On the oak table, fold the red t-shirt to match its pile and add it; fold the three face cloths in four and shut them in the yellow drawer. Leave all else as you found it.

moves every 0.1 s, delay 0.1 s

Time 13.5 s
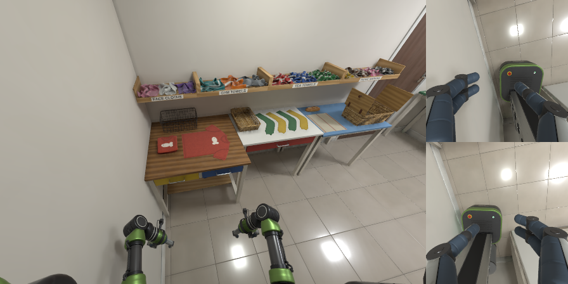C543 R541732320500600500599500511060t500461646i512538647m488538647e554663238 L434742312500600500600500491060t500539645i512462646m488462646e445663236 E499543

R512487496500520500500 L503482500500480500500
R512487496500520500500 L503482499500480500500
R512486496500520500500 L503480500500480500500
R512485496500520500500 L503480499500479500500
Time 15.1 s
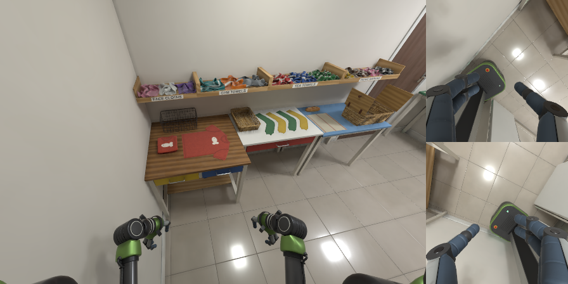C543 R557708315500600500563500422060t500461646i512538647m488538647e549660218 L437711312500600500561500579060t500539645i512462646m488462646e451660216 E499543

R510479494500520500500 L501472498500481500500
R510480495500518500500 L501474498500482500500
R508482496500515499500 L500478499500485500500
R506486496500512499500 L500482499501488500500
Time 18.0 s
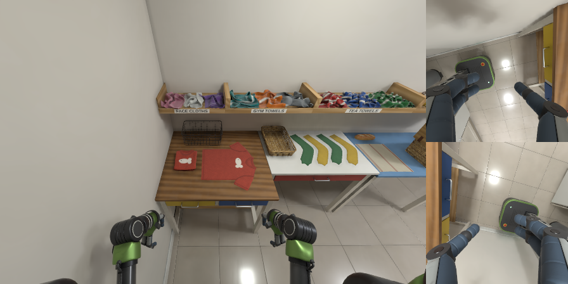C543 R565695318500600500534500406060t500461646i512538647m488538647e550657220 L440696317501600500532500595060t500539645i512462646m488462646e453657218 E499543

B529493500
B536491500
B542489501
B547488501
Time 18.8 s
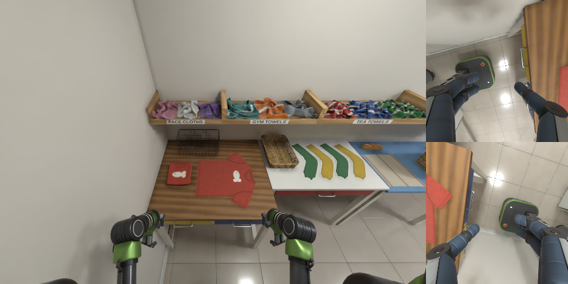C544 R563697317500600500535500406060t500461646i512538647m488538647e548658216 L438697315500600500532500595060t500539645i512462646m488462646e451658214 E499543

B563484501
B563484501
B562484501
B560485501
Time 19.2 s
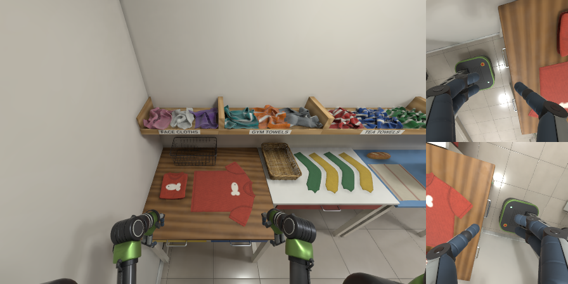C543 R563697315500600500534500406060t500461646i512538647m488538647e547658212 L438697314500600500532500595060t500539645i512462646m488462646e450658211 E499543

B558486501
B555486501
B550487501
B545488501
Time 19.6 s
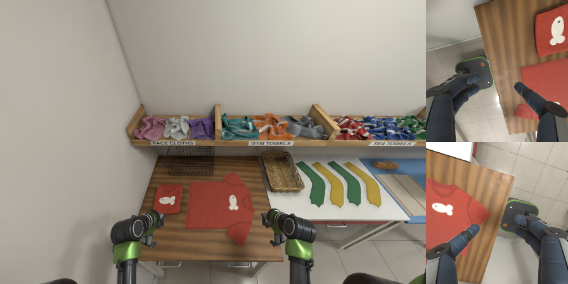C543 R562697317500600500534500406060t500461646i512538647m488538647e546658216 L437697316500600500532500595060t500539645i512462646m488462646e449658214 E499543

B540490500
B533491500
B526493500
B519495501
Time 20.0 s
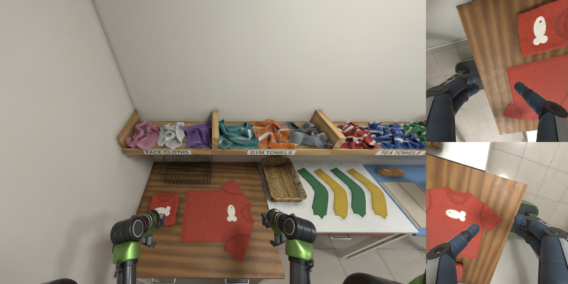C542 R562695316500600500534500406060t500461646i512538647m488538647e547656216 L437695315500600499532500595060t500539645i512462646m488462646e449656214 E499543

B512498501
hold
hold
hold
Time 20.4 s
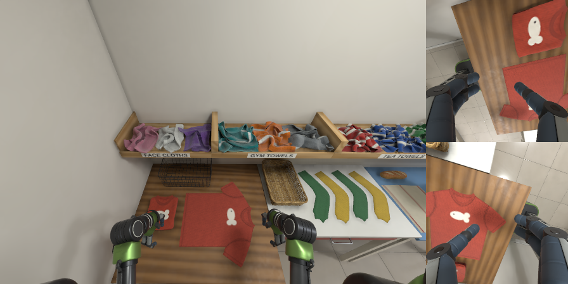C543 R561695314500600500534500406060t500461646i512538647m488538647e546656215 L436695313500600499532500595060t500539645i512462646m488462646e449656213 E499543

hold
hold
hold
hold
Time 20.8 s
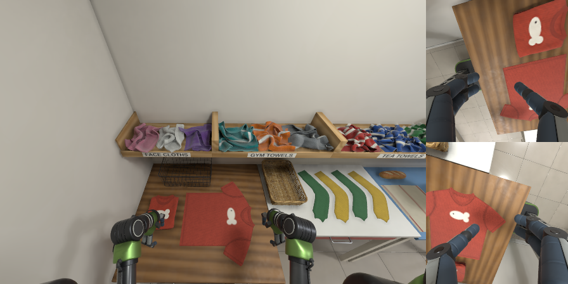C543 R567700318500600500536500407060t500461646i512538647m488538647e554661220 L442700315500600500531500595060t500539645i512462646m488462646e456661217 E499543

hold
hold
hold
R500501499 L500502499
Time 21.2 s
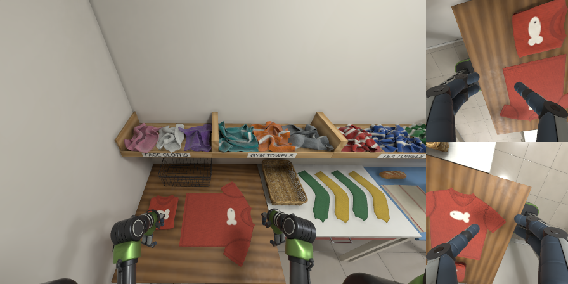C543 R562695315500600500534500406060t500461646i512538647m488538647e547656216 L437695314500600500532500595060t500539645i512462646m488462646e449656215 E499543

R500507499e500507500 L500507499e500507500
R500515500e500516500 L500515499e500516500
R500523500e500523500 L500523499e500523500
R500529500e500525499 L500529500e500525499
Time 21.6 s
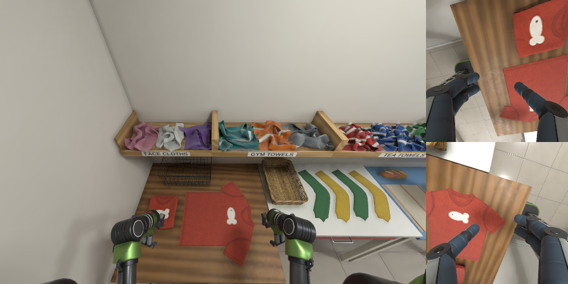C543 R564697316500600500535500406060t500461646i512538647m488538647e550656217 L439697314500600500532500595060t500539645i512462646m488462646e452656215 E499543

R500530499e500525499 L500530500e500525499
R500528499e500525499 L500527499e500525500
R500525499e500525500 L500525499e500525500
R500524499e500525500 L500524499e500525500
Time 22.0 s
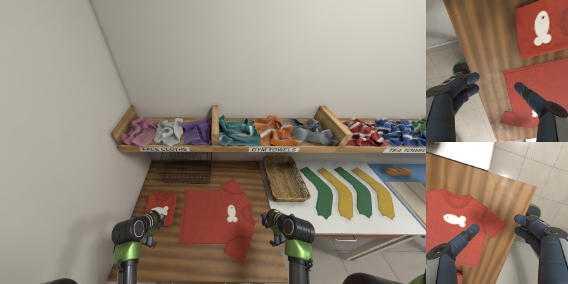C544 R564701312500600500535500406060t500461646i512538647m488538647e550659213 L439701310500600500532500595060t500539645i512462646m488462646e452659211 E499543

R500525499e500525500 L500526499e500525500
R500525499e500525500 L500525499e500525500
R500525499e500525500 L500524499e500525500
R500524499e500525500 L500524500e500525500
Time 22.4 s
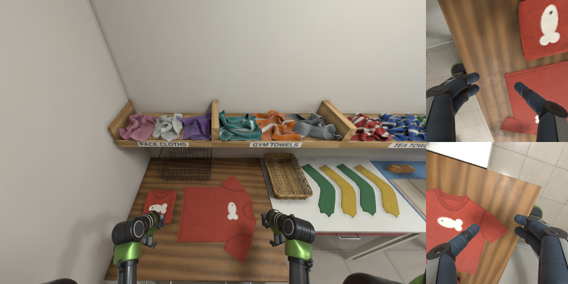C543 R564699313500600500535500406060t500461646i512538647m488538647e550657215 L439699312500600500532500595060t500539645i512462646m488462646e452657212 E499543

R500524499e500525500 L500524500e500525500
R500521500e500525501 L500522500e500525501
R500516500e500524502 L500516499e500524501
hold
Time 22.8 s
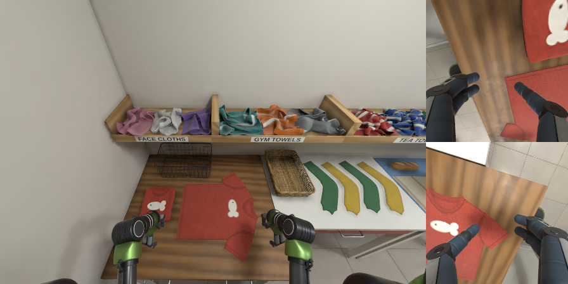C543 R563701313500600500534500406060t500461646i512538647m488538647e549659214 L439701312500600500533500595060t500539645i512462646m488462646e451659213 E499543

R500503499
hold
hold
hold
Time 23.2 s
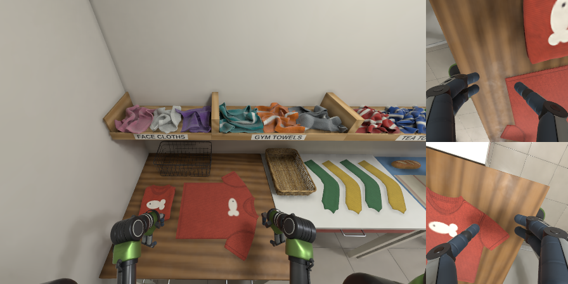C543 R563698314500600500535500406060t500461646i512538647m488538647e549659215 L438698312500600500532500595060t500539645i512462646m488462646e451659213 E499543

hold
E500508
E501528
E502550
E503558
E502545
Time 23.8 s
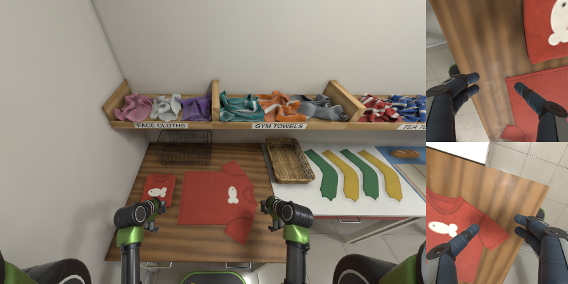C546 R563698312500600500535500406060t500461646i512538647m488538647e549659214 L438698311500600500532500595060t500539645i512462646m488462646e451659212 E500548

hold
hold
hold
hold
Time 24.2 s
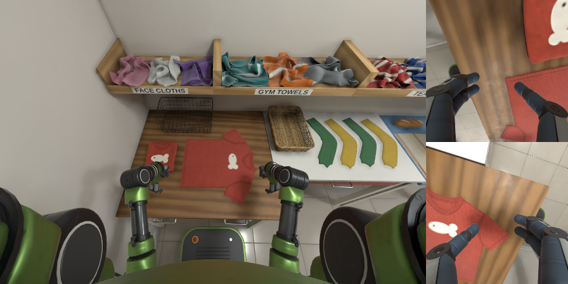C557 R564692316500600500533500406060t500461646i512538647m488538647e548653218 L439692317500600500533500594060t500539645i512462646m488462646e450653217 E500557

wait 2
R499500506t500503500i500498500m500498500 L503500507t500497500i500502500m500502500
R498500514t500504500i500497500m500497500 L505500515t500496500i500503500m500503500
R497501525500501500500t500514498i500489499m500489499 L509501525t500486498i500511499m500511499
R496502532t500502500i500498500m500498500 L512502532t500498500i500502500m500502500
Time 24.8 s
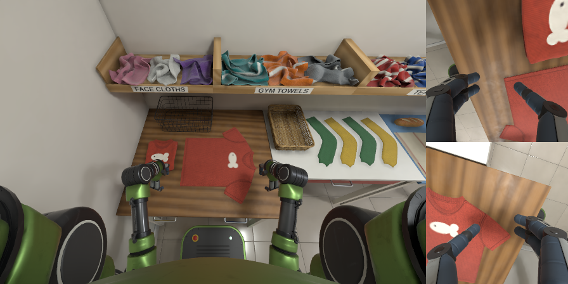C557 R564692319500600500533500406057t500463646i512537647m488537647e549653220 L440692319500600500533500594057t500537645i512463646m488463646e449653220 E500557

R496503539500501500500t500513497i500490498m500490498 L514504540t500487497i500510499m500510499
R495504542500501500500t500496501i500502501m500502501 L515505543t500504501i500498501m500498501
R495506543 L516506544i500499501m500499501
R495508543501502500500i500504501m500504501 L516507543
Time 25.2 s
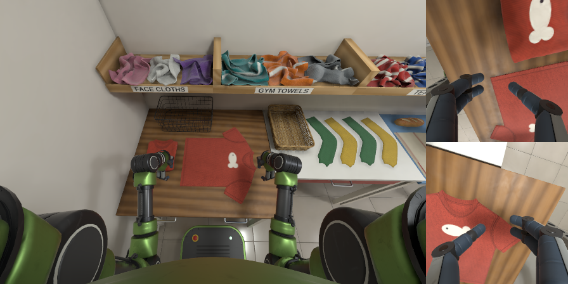C557 R562693331500600499532500405040t500473644i512529646m488529646e553656232 L444693332500600499533501594039t500527644i512471646m488471646e446656232 E500557

R495509541 L515509542
R495510540 L513510541i500499500m500499500
R495511539500501500500 L513512540
R495513538500501500500 L512513539
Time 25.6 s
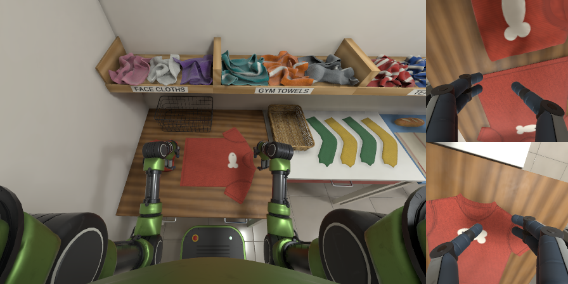C557 R560695345500600500530500404050t500466646i512533647m488533647e554656244 L449695347500600499534501594049t500534646i512468647m488468647e443656246 E500557

R495514537501502500500 L512514538
R495515536 L511514537501500500500
R495515536 L510515536
R495516535500501500500 L509516535
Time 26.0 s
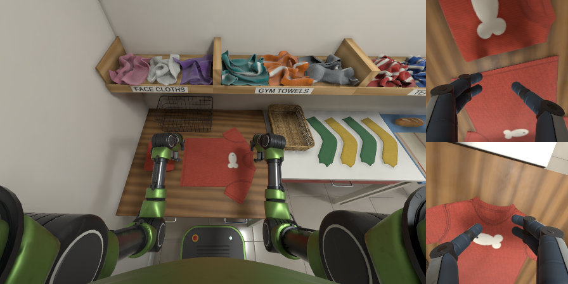C558 R558700359500600500528500404050t500466646i512533647m488533647e555655256 L453700361500600499534501594050t500534646i512467647m488467647e444655259 E500557

R495517534 L509517534
R495518534501502500500 L508518534
R495522534501501500500 L508522534
R495527533 L507527533
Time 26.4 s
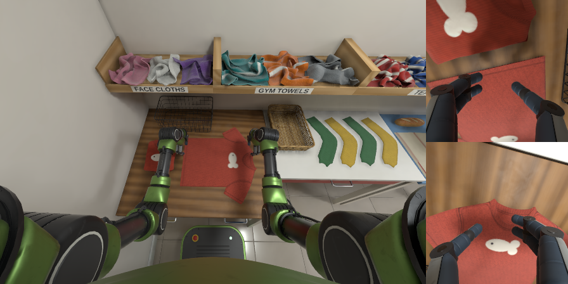C558 R557707371500600499527499404050t500466646i512533647m488533647e555652268 L457707373500600499534501594050t500534646i512467647m488467647e445652271 E500557

R496530525 L506530525
R497530515 L503530515
R499526506 L501526506
R499520501 L500520501
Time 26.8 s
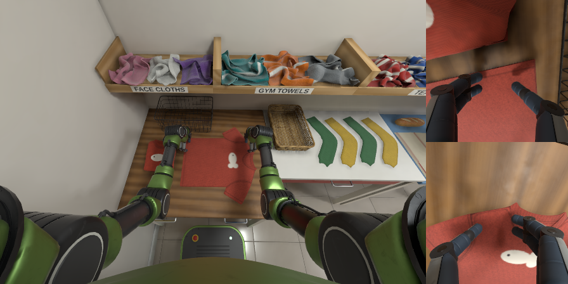C558 R555717381500600499526499404050t500466646i512533647m488533647e555648278 L459717383500600499534501594050t500534646i512467647m488467647e446648281 E500557

R500511499 L500512499
L500505499
hold
R500503499
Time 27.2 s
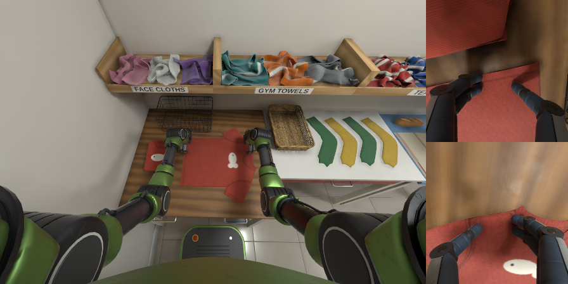C558 R555722382500600500526500404050t500466646i512533646m488533646e555648280 L459722384500600500534500594050t500534646i512467646m488467647e446647283 E500557

hold
Rt500504500i500496500m500496500 Lt500496500i500504500m500504500
Rt500505500i500495500m500495500 Lt500495500i500505500m500505500
Rt500505500
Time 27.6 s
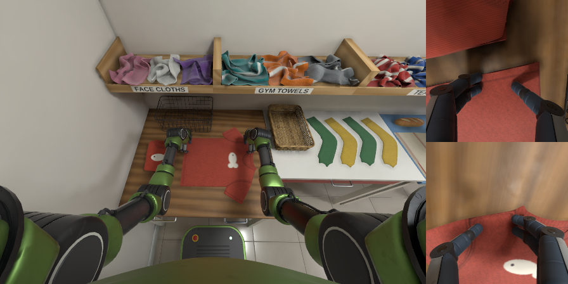C557 R556723384500600500527500404048t500467646i512532646m488532646e557649282 L459723384500600500533500594048t500533646i512467646m488467647e448648284 E500557

Rt500505500i500495500m500495500 Lt500495500i500505500m500505500
Rt500505500i500495500m500495500 Lt500495500i500505500m500505500
Rt500505500 Lt500495500m500505500
Rt500505500i500495500m500495500 Lt500495500i500504500m500505500
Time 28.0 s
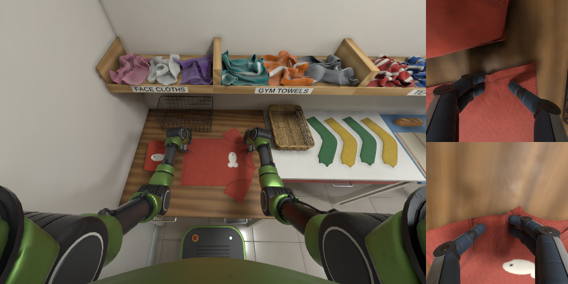C557 R556723384500600500527500404039t500472646i512527646m488528646e557649282 L459723384500600500533500594038t500528646i512472646m488472647e447648284 E500557

Rt500505500i500496500m500496500 Lt500495500i500504500m500505500
Rt500505500i500496500m500496500 Lt500495500i500504500m500505500
Rt500505500i500496500m500496500 Lt500495500i500504500m500505500
Rt500505500i500496500m500496500 Lt500495500i500504500m500505500
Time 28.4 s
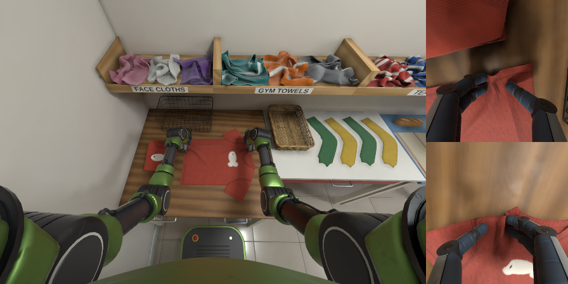C557 R556723384500600501527501404030t500477646i512523646m488524646e557649282 L459723384500600500533500594029t500523645i512476646m488477646e447648284 E500557

Rt500505500i500496500m500496500 Lt500495500i500504500m500505500
Rt500505500i500496500m500496500 Lt500495500i500504501m500505500
Rt500505500i500496500m500496500 Lt500495500m500504500
Rt500505500i500496500m500496500 Lt500495500i500504500m500504500
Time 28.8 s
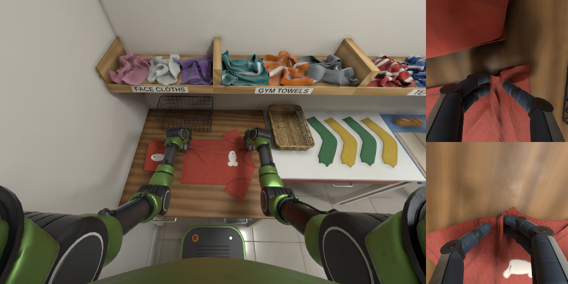C557 R556723384500600501527501404021t500481646i512519646m488520646e557649282 L460723384500600500533500594020t500518645i512480646m488481646e447648284 E500557

Rt500505500i500496500m500496500 Lt500495500i500504500m500505500
Rt500505500i500496500m500496500 Lt500495500i500504500
Rt500505500i500496500m500496500 Lt500495500i500504500m500505500
Rt500505500i500496500m500496500 Lt500495500i500504500m500505500
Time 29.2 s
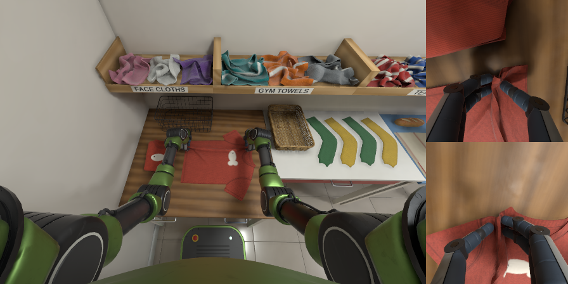C557 R556723384500600501527501404012t500486646i512515646m488515646e557649282 L460723384500600500533500594011t500513646i512485646m488485646e447648284 E500557

Rt500505500i500496500m500496500 Lt500495500i500504500m500505500
Rt500505500i500496500m500496500 Lt500495500i500504501m500505500
Rt500505500i500496500m500496500 Lt500495500i500504501m500505500
Rt500501500i500496500m500496500 Lt500500499i500504501m500505500
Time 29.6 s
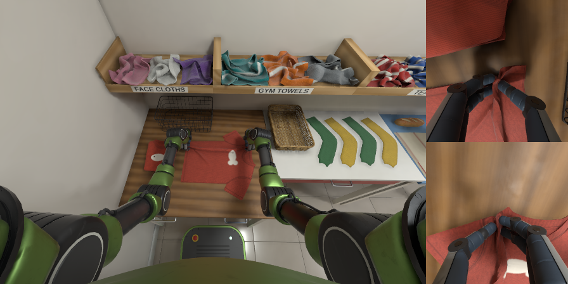C557 R556723384500600501527501404004t500491646i512511646m488512646e557649282 L460723384500600500533499594004t500510646i512488647m488489647e447648284 E500557

Ri500495500m500495500 Lt500500499i500506499m500506499
Rt500500499i500495500m500494500 Li500507499m500507499
Ri500495500m500494500 Lm500507499
Ri500494500m500494500 Li500506500m500501500
Ri500494499m500498499 Lt500493497i500505498m500505497
